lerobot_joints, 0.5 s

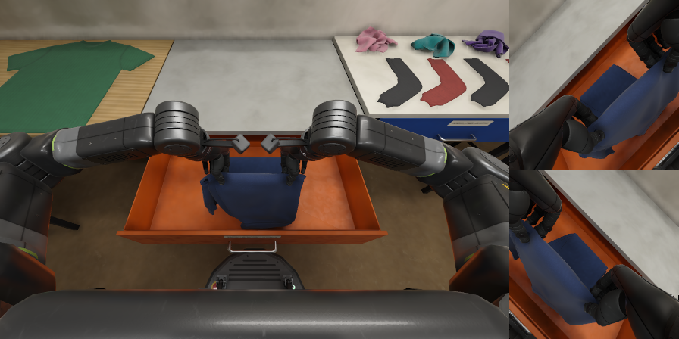R joints 66 39 -66 131 60 -99 70, 345 -91 251, -33 0 -94, 92 22 -32, 3, tips 17 32 125, 22 51 126, 3 49 126, -12 48 122, -27 49 109. L joints 74 41 -74 131 63 -93 74, 344 90 250, -33 0 -94, -92 21 32, 2, tips 20 -36 124, 21 -55 127, 6 -51 127, -13 -48 122, -28 -49 109. Torso joints 252. Base. Head 0 54. Camera 101 0 694, 52 0 -86, 0 -100 0
{"right_j1.pos": 66.0, "right_j2.pos": 38.8, "right_j3.pos": -65.7, "right_j4.pos": 130.8, "right_j5.pos": 60.2, "right_j6.pos": -98.5, "right_j7.pos": 70.2, "right_grip.pos": 3, "right_thumb_x.pos": 17.3, "right_thumb_y.pos": 31.9, "right_thumb_z.pos": 124.5, "right_index_x.pos": 21.6, "right_index_y.pos": 50.9, "right_index_z.pos": 125.9, "right_middle_x.pos": 2.6, "right_middle_y.pos": 49.2, "right_middle_z.pos": 126.5, "right_ring_x.pos": -12.3, "right_ring_y.pos": 47.8, "right_ring_z.pos": 121.7, "right_little_x.pos": -27.1, "right_little_y.pos": 49.1, "right_little_z.pos": 109.3, "left_j1.pos": 73.7, "left_j2.pos": 40.7, "left_j3.pos": -74.3, "left_j4.pos": 130.8, "left_j5.pos": 62.6, "left_j6.pos": -93.0, "left_j7.pos": 74.1, "left_grip.pos": 2, "left_thumb_x.pos": 19.7, "left_thumb_y.pos": -36.0, "left_thumb_z.pos": 124.1, "left_index_x.pos": 21.4, "left_index_y.pos": -55.1, "left_index_z.pos": 126.5, "left_middle_x.pos": 6.0, "left_middle_y.pos": -51.4, "left_middle_z.pos": 126.6, "left_ring_x.pos": -12.9, "left_ring_y.pos": -47.6, "left_ring_z.pos": 121.6, "left_little_x.pos": -27.6, "left_little_y.pos": -49.0, "left_little_z.pos": 109.4, "t1.pos": 252.1, "forward.pos": 0.0, "left.pos": 0.0, "turn_left.pos": 0.0, "pan.pos": 0.1, "tilt.pos": 54.4}

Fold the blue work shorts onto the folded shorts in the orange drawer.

{"right_j1.pos": 63.3, "right_j2.pos": 38.7, "right_j3.pos": -67.9, "right_j4.pos": 124.9, "right_j5.pos": 55.1, "right_j6.pos": -93.6, "right_j7.pos": 66.1, "right_grip.pos": 0, "right_thumb_x.pos": 20.8, "right_thumb_y.pos": 73.7, "right_thumb_z.pos": 103.2, "right_index_x.pos": 18.0, "right_index_y.pos": 25.6, "right_index_z.pos": 112.9, "right_middle_x.pos": 5.3, "right_middle_y.pos": 35.6, "right_middle_z.pos": 118.9, "right_ring_x.pos": -12.1, "right_ring_y.pos": 47.0, "right_ring_z.pos": 121.3, "right_little_x.pos": -27.0, "right_little_y.pos": 49.1, "right_little_z.pos": 109.3, "left_j1.pos": 71.6, "left_j2.pos": 40.9, "left_j3.pos": -77.4, "left_j4.pos": 125.1, "left_j5.pos": 58.0, "left_j6.pos": -87.3, "left_j7.pos": 70.7, "left_grip.pos": 0, "left_thumb_x.pos": 21.2, "left_thumb_y.pos": -75.5, "left_thumb_z.pos": 102.7, "left_index_x.pos": 19.5, "left_index_y.pos": -30.3, "left_index_z.pos": 115.0, "left_middle_x.pos": 5.1, "left_middle_y.pos": -37.3, "left_middle_z.pos": 118.9, "left_ring_x.pos": -12.7, "left_ring_y.pos": -46.9, "left_ring_z.pos": 121.2, "left_little_x.pos": -27.5, "left_little_y.pos": -49.0, "left_little_z.pos": 109.4, "t1.pos": 252.1, "forward.pos": 0.0, "left.pos": 0.0, "turn_left.pos": 0.0, "pan.pos": 0.1, "tilt.pos": 54.3}
